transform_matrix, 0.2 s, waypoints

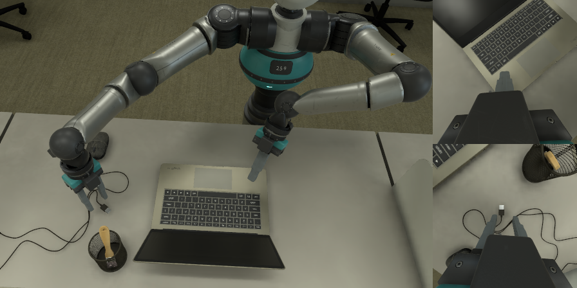R 480 -490 53, 8 5 -100, 80 -60 3, 35. L 384 -76 58, 42 -30 -86, -57 -82 0, 0. Camera 880 -196 880, -59 1 -81, -3 100 4
right matrix: 0.596 0.799 0.082 0.480 0.798 -0.601 0.052 -0.490 0.091 0.035 -0.995 0.053; gripper: 0.035
left matrix: 0.706 -0.569 0.422 0.384 -0.486 -0.822 -0.296 -0.076 0.516 0.004 -0.857 0.058; gripper: 0.000

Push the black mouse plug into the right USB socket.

right matrix: 0.566 0.822 0.058 0.475 0.820 -0.569 0.063 -0.488 0.085 0.012 -0.996 0.036
left matrix: 0.706 -0.568 0.422 0.384 -0.486 -0.823 -0.295 -0.077 0.515 0.003 -0.857 0.057
